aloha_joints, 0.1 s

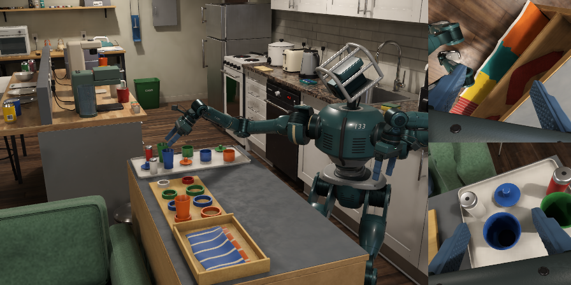R joints 141 109 -108 92 -128 81 25, 335 -746 135, 46 -54 -70, -76 -65 1, 78. L joints 130 54 -105 114 -62 90 -52, 388 204 163, 6 -10 -99, 93 -34 9, 80. Torso joints 266. Base. Camera 1986 420 811, -82 -46 -32, -48 88 -2
[2.268, 0.943, -1.838, 1.986, -1.078, 1.573, -0.908, 0.73, 2.463, 1.910, -1.880, 1.602, -2.231, 1.408, 0.441, 0.71, 0.266, 0.000, 0.000, 0.000]

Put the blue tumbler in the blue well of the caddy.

[2.268, 0.943, -1.838, 1.986, -1.078, 1.573, -0.908, 0.73, 2.462, 1.909, -1.883, 1.601, -2.231, 1.404, 0.442, 0.71, 0.266, 0.000, 0.000, 0.000]
